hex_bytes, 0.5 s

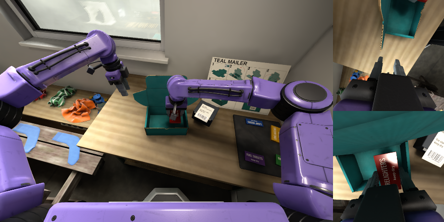R 44 508 383, 0 99 17, 100 0 0, 57. L -196 397 434, 13 99 -1, 0 -2 -100, 33. Base. Head 0 52. Camera 635, 0 79 61, 100 0 0

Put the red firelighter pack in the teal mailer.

7FF7F97FC80380D7F774B800800800800800800A59800800800800800
